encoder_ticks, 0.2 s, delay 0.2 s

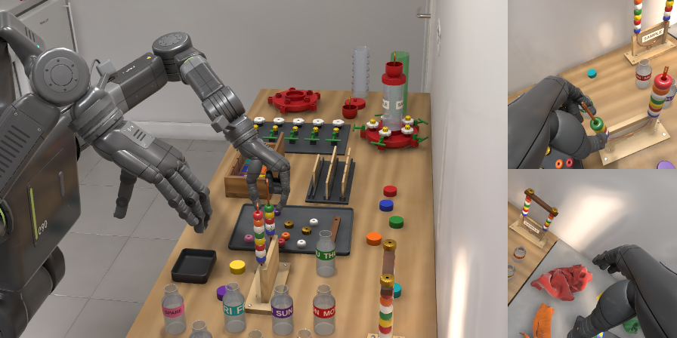R joints 134 58 -77 98 -88 103 -140, 436 -302 432, 0 0 -100, 100 0 0, 96, tips 15 -12 123, 21 106 124, 4 106 125, -13 107 122, -28 104 102. L joints 122 59 -112 120 74 -51 75, 486 169 177, -1 -34 -94, -100 1 1, 17, tips 16 -25 124, 15 -69 125, 6 -43 74, -10 -41 66, -21 -39 59. Torso joints 233. Base. Camera 745 -1081 914, -20 87 -46, 98 20 -5
3568,2711,1169,3165,1052,3225,457,96,15,-12,123,21,106,124,4,106,125,-13,107,122,-28,104,102,3433,2722,774,3417,2896,1463,2903,17,16,-25,124,15,-69,125,6,-43,74,-10,-41,66,-21,-39,59,233,0,0,2048

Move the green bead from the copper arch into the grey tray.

3568,2711,1169,3165,1052,3225,457,96,15,-12,123,21,106,124,4,106,125,-13,107,122,-28,104,102,3432,2723,774,3416,2894,1464,2901,10,15,-30,124,15,-65,125,6,-43,74,-10,-41,65,-21,-39,59,233,0,0,2048
